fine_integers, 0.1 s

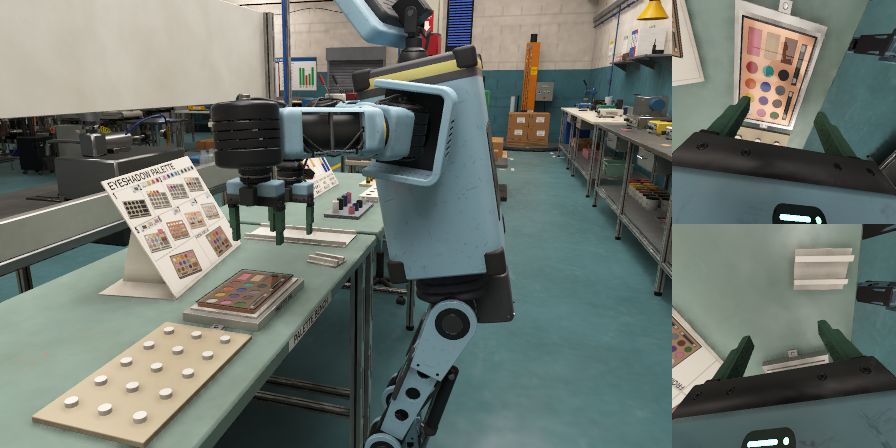R 338 12 105, -1 3 -100, -100 1 1, 90. L 312 261 155, 0 -1 -100, -100 0 0, 90. Base. Camera -156 1218 467, 28 -92 -26, -96 -29 0
33802,1202,10470,-21933,22209,431,9016,31214,26127,15474,22142,-22233,152,8976,0,0,0

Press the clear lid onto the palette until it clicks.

done
